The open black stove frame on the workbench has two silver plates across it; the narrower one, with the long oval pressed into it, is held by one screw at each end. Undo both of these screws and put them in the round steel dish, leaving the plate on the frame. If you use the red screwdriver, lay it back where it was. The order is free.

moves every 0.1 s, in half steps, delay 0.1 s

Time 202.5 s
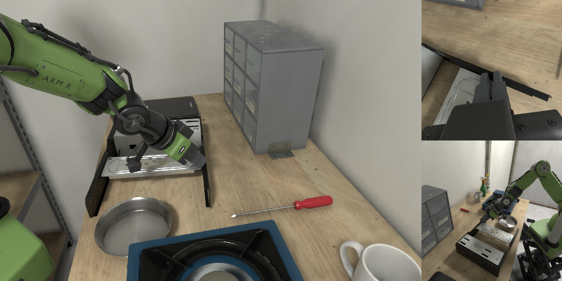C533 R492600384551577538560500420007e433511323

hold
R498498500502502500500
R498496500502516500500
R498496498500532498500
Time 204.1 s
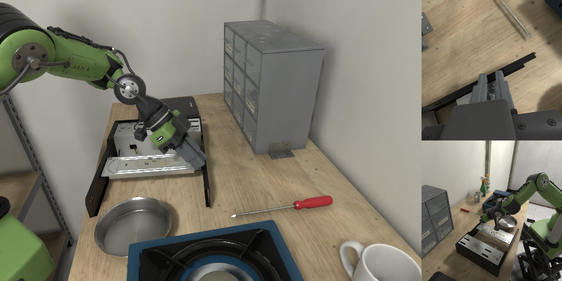C533 R492600382561577482471500404013e426523354

R498498496498522498500
hold
R498496498500500500500
hold
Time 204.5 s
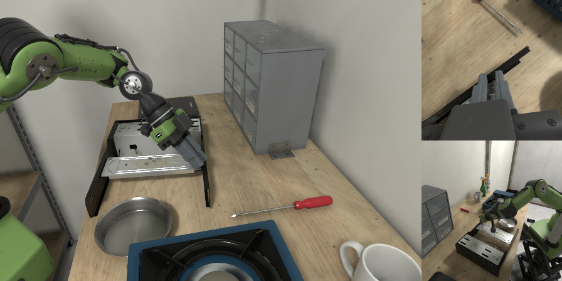C533 R492600382559577475462500407013e425527358

hold
R498498498500500500487
hold
hold
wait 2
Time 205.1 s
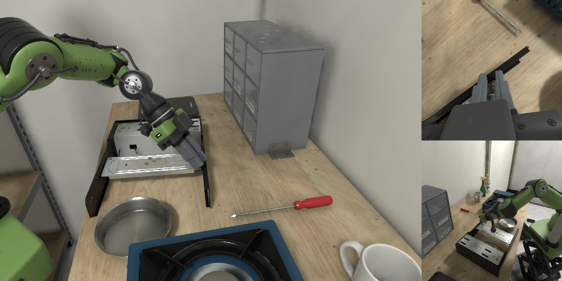C533 R492600382559577475462500407008e425527358

hold
R500498498500498498500
R500496500500484498500
R500496502500468500500
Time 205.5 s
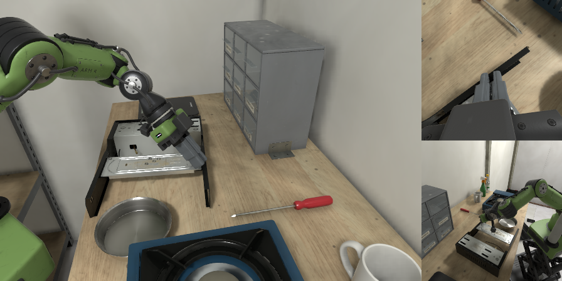C533 R492600382560576476464500407007e426525356

R498498502500462502500
R498498502502462502500
R498498502502462500500
R498496502500460500500
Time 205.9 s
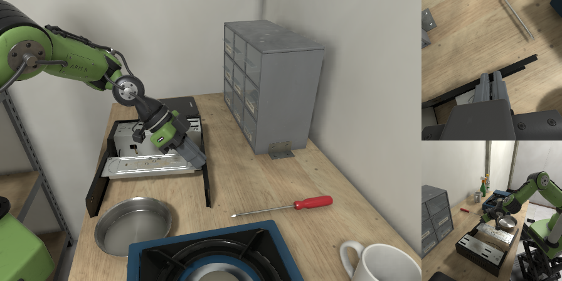C533 R492600382564577494491500400007e428517346

R498496502500460500500
R498498502500462500500
R498498502500462500500
R496496502500462500500
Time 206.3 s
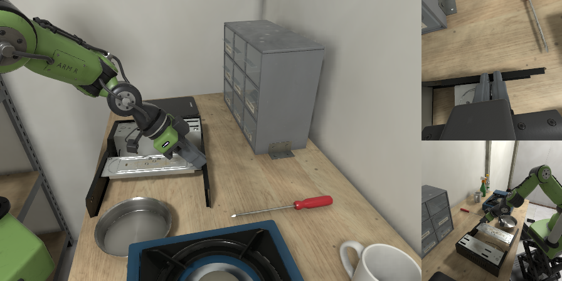C533 R492600383563576513520499402007e429512337

R496496502502460500500
R496498502502460502500
R498496500500462500500e520500452
R496498500500464500500
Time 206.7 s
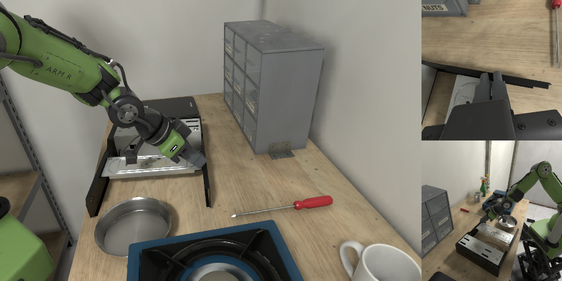C533 R492599384557576531548500412007e432510326

R498498500500478500500
R498496500500492500500
hold
hold
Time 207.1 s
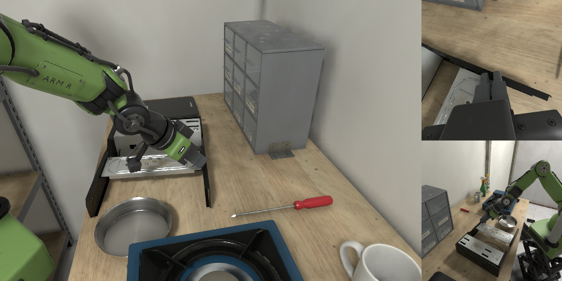C533 R492599384552576538560500420007e433511323

hold
R498496498
R498494498
hold
R498494500
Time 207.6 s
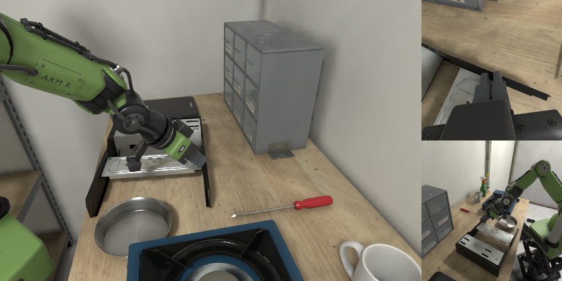C533 R492599384552576538560500420007e433510323

hold
hold
hold
R496490498
R496480498
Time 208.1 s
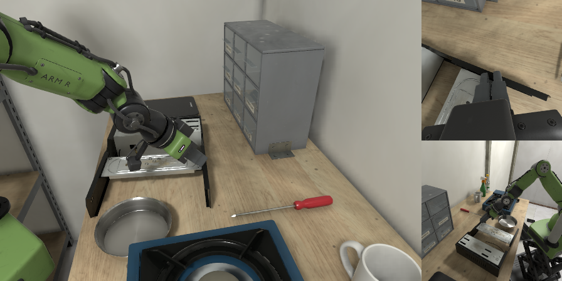C533 R492598384552576538560500420007e433510323

R496462500
R494448497500502504500
R479456474495506513500
R463476449490512521500
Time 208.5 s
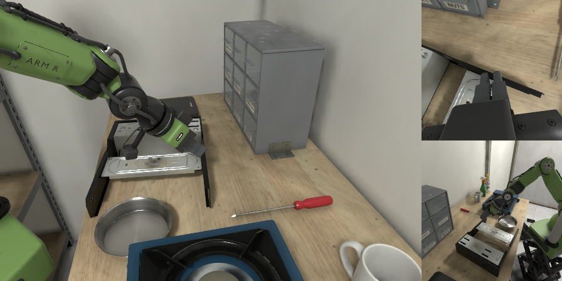C533 R490590382550579536558501418007e428505321

R452494438486514525500
R448504437485516528500
R448508435485516530500
R448510435485516530500
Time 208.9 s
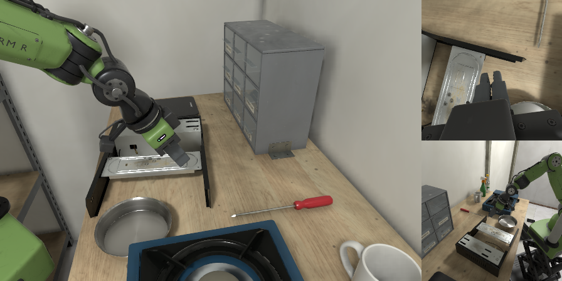C533 R480590369536590523548503412007e422499317

R445510433485516530500
R446508435485516530500
R446508435485516530500
R446510435487516529500
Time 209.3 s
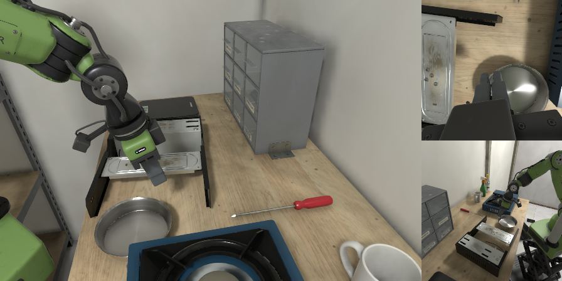C533 R469592355518598510536502407007e419497314

R448514435487516529500
R452522440487514527500
R468538463492508517500
R487548485497504506500
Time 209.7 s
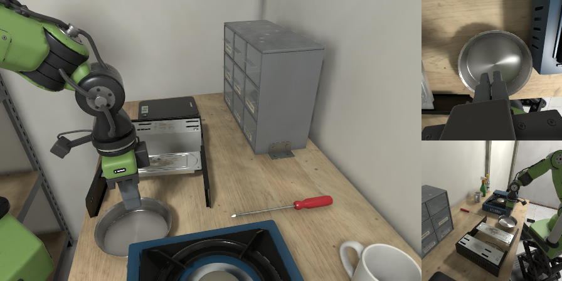C533 R460597344501600501527501404007e420498312

R496532496
hold
R496498498
hold
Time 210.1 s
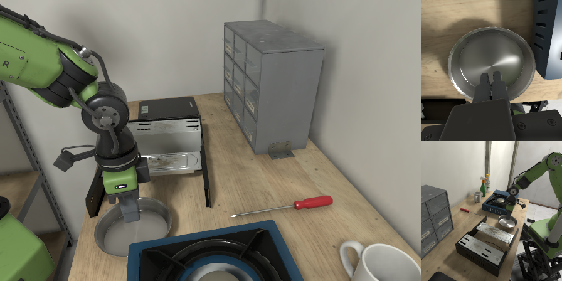C533 R459602343500600500526500404007e423499312

R498502500
R498522500
R498542500
R498542500
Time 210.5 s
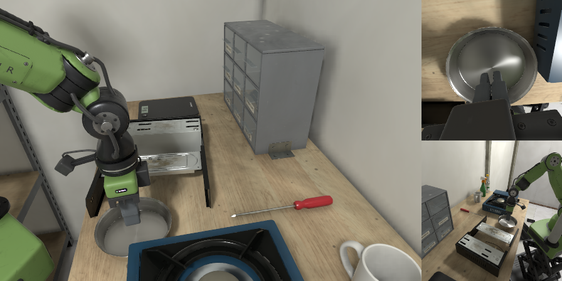C533 R459607343500600500526500404007e426502313

R498532500
R496520498
R496510498
hold
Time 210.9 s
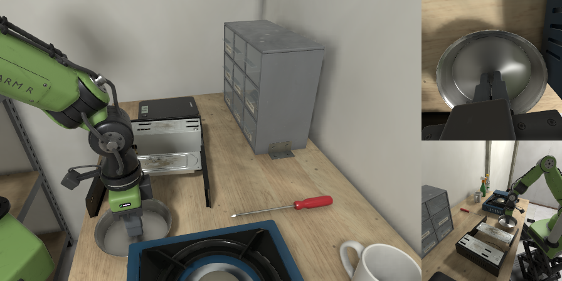C533 R459612343500600500526500404007e429505314

R498500500
hold
hold
R498500500500500500515
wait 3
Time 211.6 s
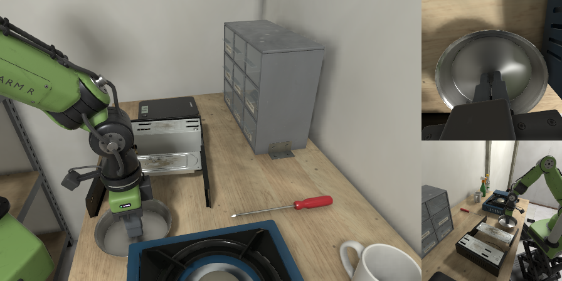C533 R459613343500600500526500404014e429505314

hold
hold
R498482500
R498456500
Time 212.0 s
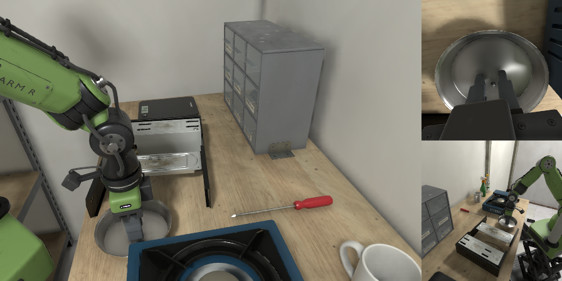C533 R459613343500600500526500404022e429504314

R494432505500502500500
R489416515500506500500
R479424536500514500500
R466450562500524500500
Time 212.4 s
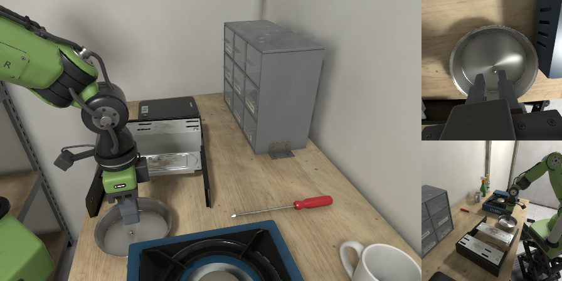C533 R458598346500600500523500403022e419497314

R457472580500530500500
R454480589500534500500
R454484589500534500500
R454484587500534500500
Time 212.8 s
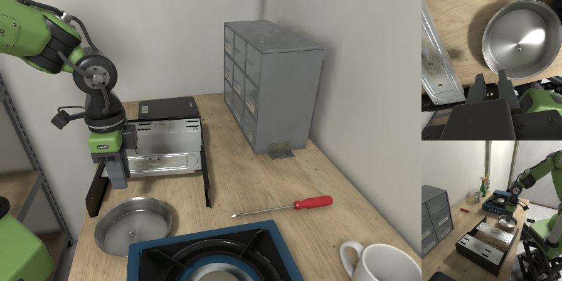C533 R450592363500600500500500400022e417497322

R454484587500534500500
R454484587500534500500
R458494582500532500500
R461514574500528500500
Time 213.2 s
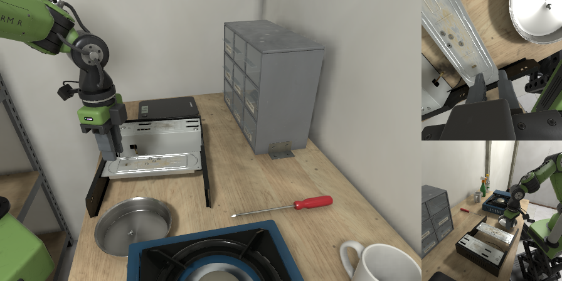C533 R440589382500600500475500403022e417501334

R473534553502520500500
R486548523
R496540502
R500518496
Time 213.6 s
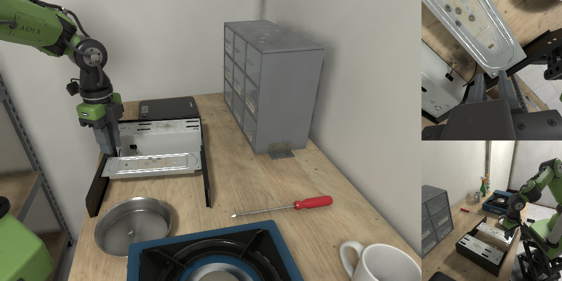C533 R436597392500600500463500407022e420506341

hold
hold
hold
R498510498500500500493
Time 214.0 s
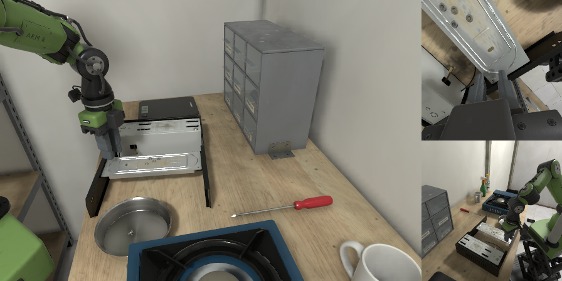C533 R436599392500600500464500407022e420507341

R498520498
R500516498
R500508498
R498504498
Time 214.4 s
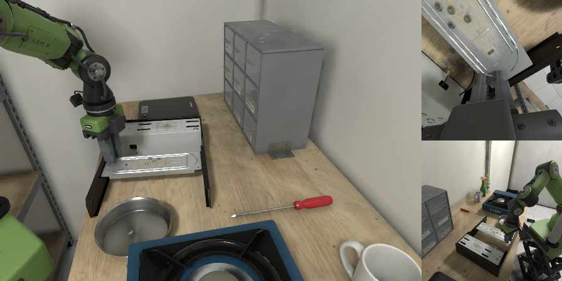C533 R436602392500600500464500407015e422508342

R498502498
hold
hold
R498498498500500500485
R498496498
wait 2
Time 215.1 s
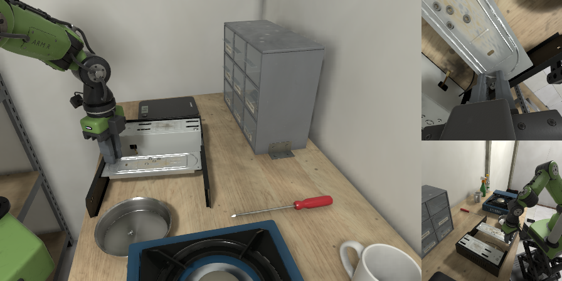C533 R436602392500600500464500407012e422508342

hold
R500498500500496500500
R500498502500466498500e500504504
R501498506500434498500
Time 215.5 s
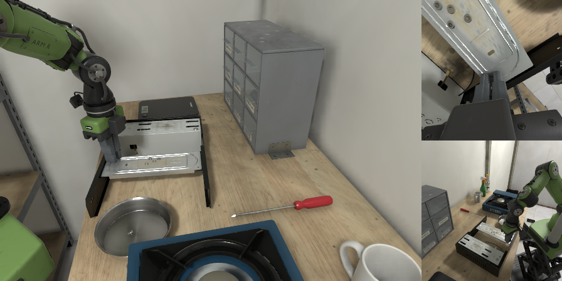C533 R436602392500600500474500404007e422509342

R499498506500420500500
R499498506500416500500
R497498506500416500500
R497498506500424500500
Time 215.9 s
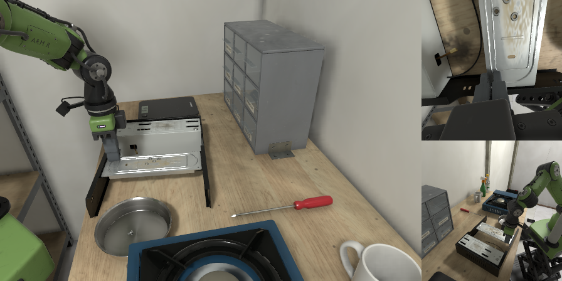C533 R436602393500600500534500406007e419508344

R496498504500452500500
R498498500
hold
R500498500502500500500
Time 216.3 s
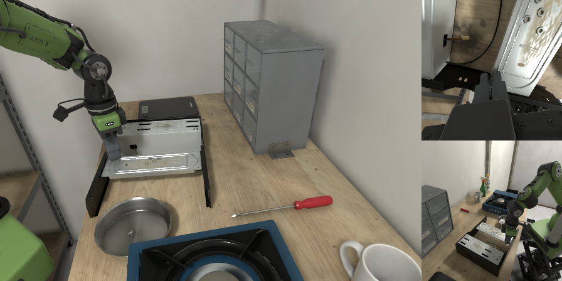C533 R436602394500600500553500415007e418508345

hold
hold
R500498498500500500510
R500498498500500498506
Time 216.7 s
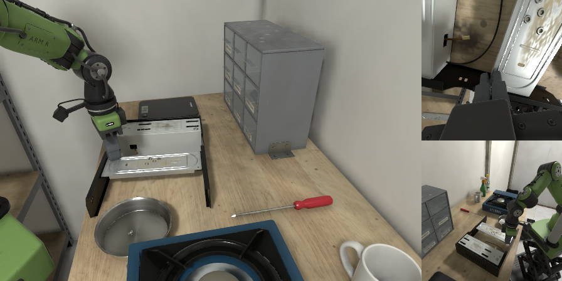C533 R436602394500600500554500416007e419508344

hold
hold
hold
hold
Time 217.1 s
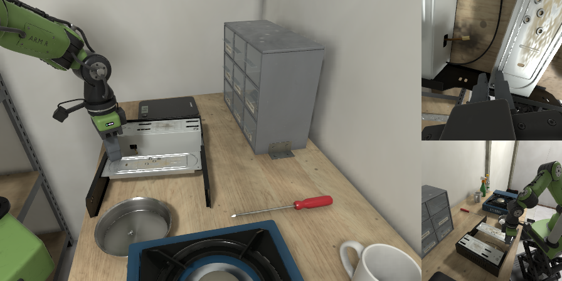C533 R436602394500600500554500416013e418508344

R498498498500506500500
R498498496500536500500
R499498494500566500500
R501498492500580500500
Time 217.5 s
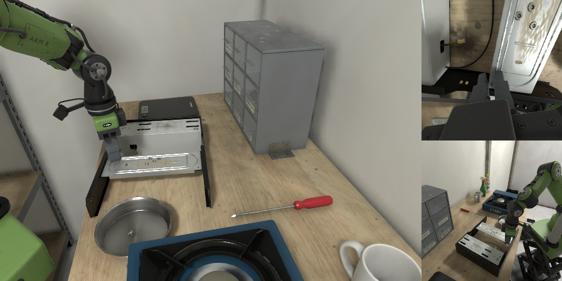C533 R436602394500600500531500405013e419508344

R501498490500584500500
R497498490500582500500
R497498490502576500500
R497498494502548500500
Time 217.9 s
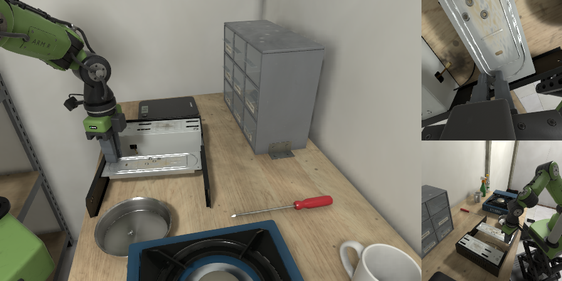C533 R436602392500600500471500404013e422508342

R498496496500518500500
hold
hold
R500498500500500500487
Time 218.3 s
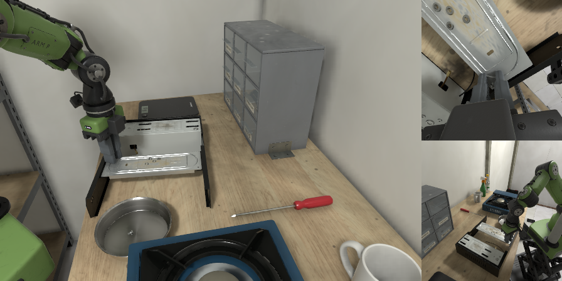C533 R436602392500600500463500407013e422508342

hold
R498498498
hold
R498498498
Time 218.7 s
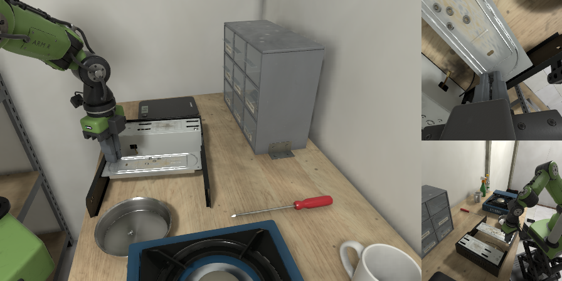C533 R436602392500600500463500407007e422509342

hold
R498498498500494500500
R498498502500464500500
R498498504500432500500
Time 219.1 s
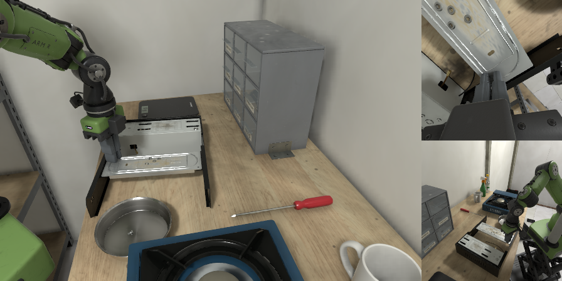C533 R436602392500600500473500404007e421508342

R499498506500418500500
R497498506500418500500
R496498504500418500500
R494498505500422500500
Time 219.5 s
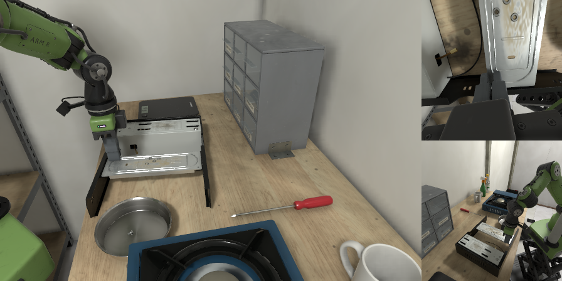C533 R436602394500600500534500406007e419508344

R496498502500452500500
R498498498500484500500
hold
hold
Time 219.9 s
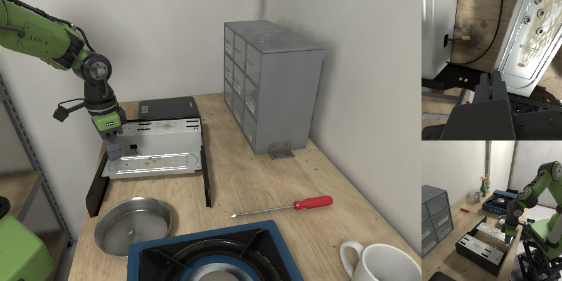C533 R436602394500600500554500416007e418507344

R498498498500500500510
R498498498500500500506
hold
hold
hold
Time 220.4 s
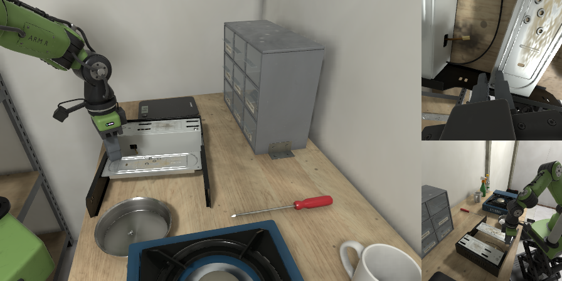C533 R436602394500600500554500416017e418507344

hold
hold
hold
R500498496500518500500
R501498494500552500500
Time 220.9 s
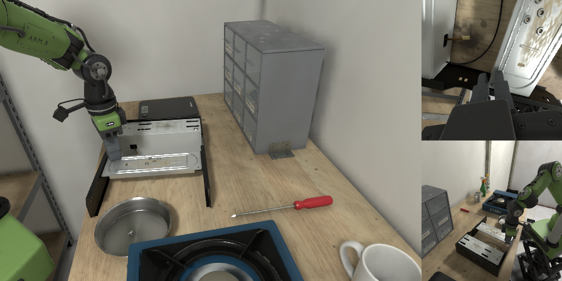C533 R436602394500600500552500415013e418507344

R501498492500576500500
R501498490500582500500e517508492
R499498490500582500500e519510492
R497498490500584500500
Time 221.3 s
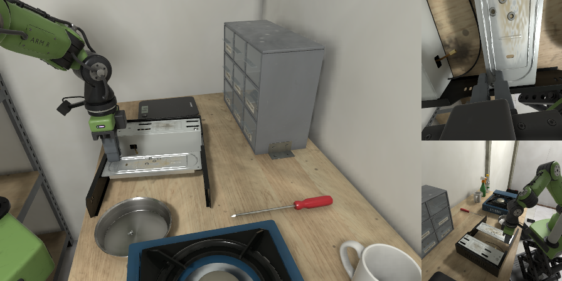C533 R436602393500600500500500400013e421509342

R497498492500564500500
R498498496500530500500
hold
hold
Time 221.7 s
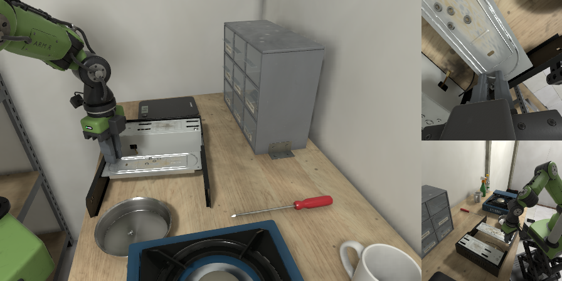C533 R436602392500600500463500407013e423509342

hold
R498498498500500500487
hold
hold
hold
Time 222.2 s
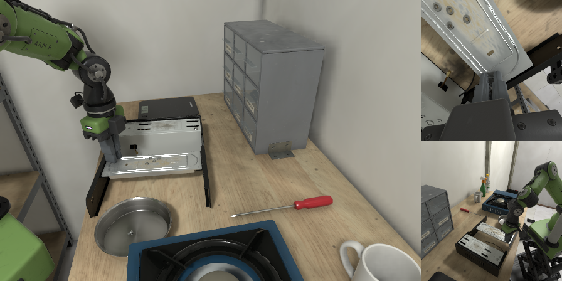C533 R436602392500600500463500407008e423509342

hold
hold
R498498500500482500500
R500498502500448500500
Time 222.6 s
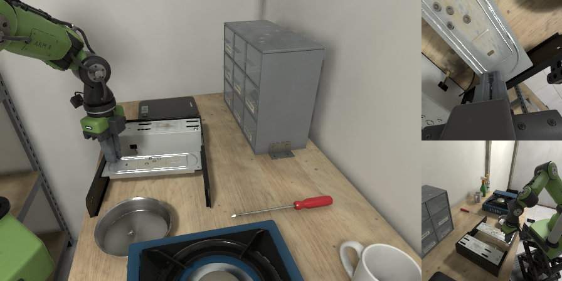C533 R436602392500600500468500405007e422509342

R498498504500424500500
R499498506500418500500
R496498504500416500500
R496498504500416500500
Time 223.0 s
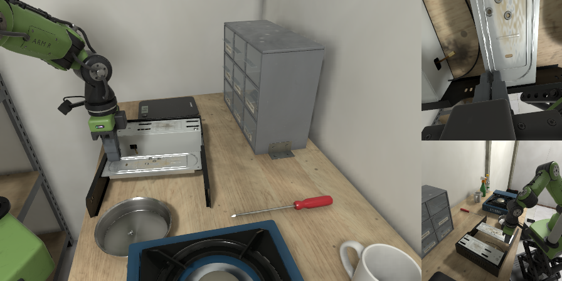C533 R436602393500600500527500404007e420508344

R496498502500436500500
R496498500500470500500
R498498498
hold
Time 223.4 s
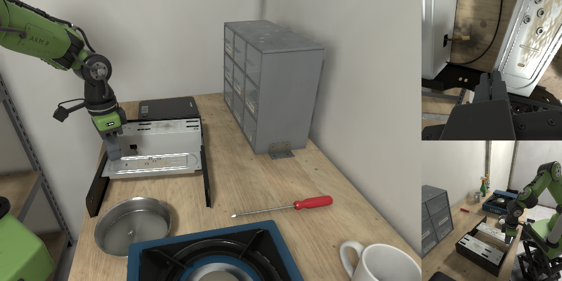C533 R436602394500600500554500416007e419508344

R498498498500500500500
R498498498500500500510
R498498498500500500506
hold
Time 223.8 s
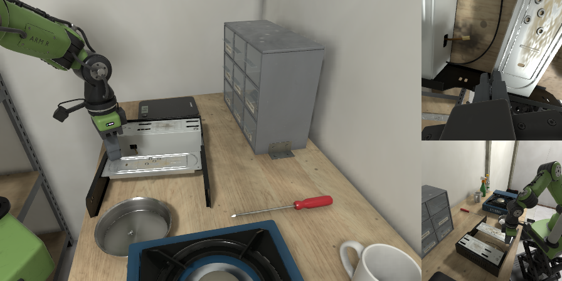C533 R436602394500600500554500416007e419508344

hold
hold
hold
R500498496500518500500
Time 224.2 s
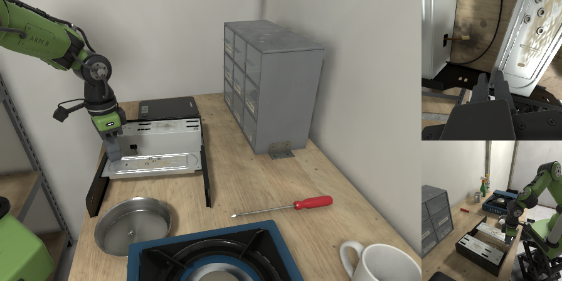C533 R436602394500600500554500416013e419508344

R501498494500552500500
R501498492500576500500
R501498490500582500500
R499498490500584500500
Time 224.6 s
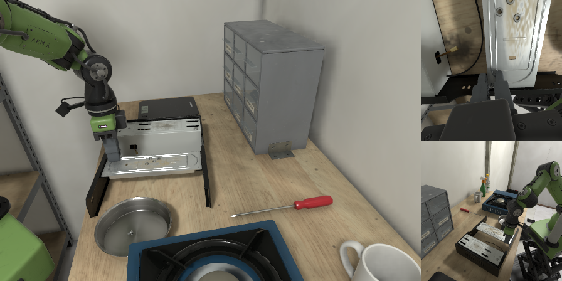C533 R436602393500600500508500400013e420508343

R497498490500584500500
R497498494500564500500
R498498496500530500500
R498496498
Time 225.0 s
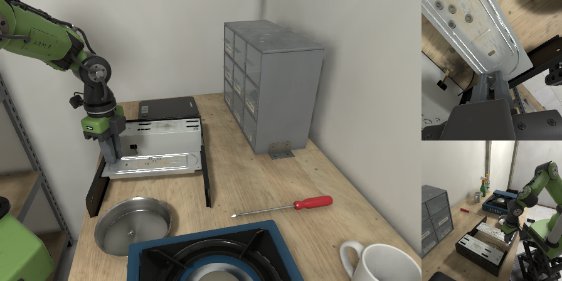C533 R436602392500600500464500407013e422509342

hold
hold
R498498498502500500487
hold
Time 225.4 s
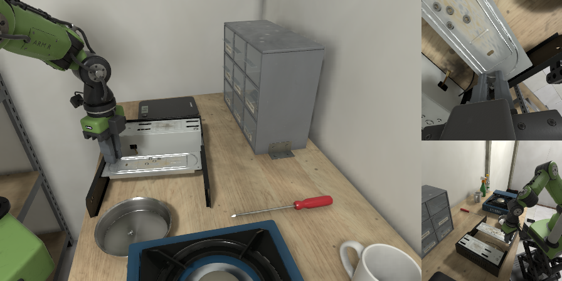C533 R436602392500600500464500407013e422509341

hold
hold
hold
hold
